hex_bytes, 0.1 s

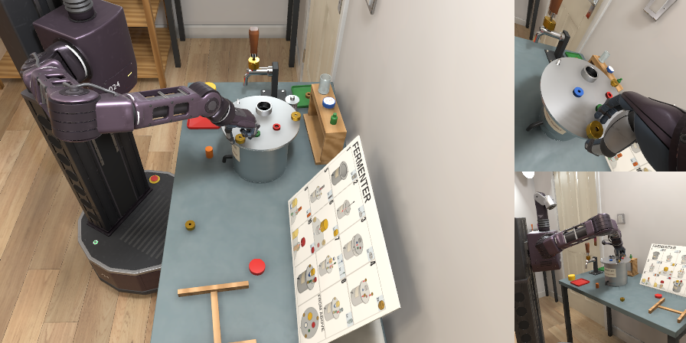R -37 779 778, 0 100 0, 86 0 51, 34, tips 13 16 105, 20 63 105, 5 62 105, -8 34 55, -18 32 50. Base. Camera 1722, 1 76 65, 100 -1 0

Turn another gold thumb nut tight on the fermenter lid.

800800800800800800A477FE83F8008057B98018007C1800800800800800800800800800800
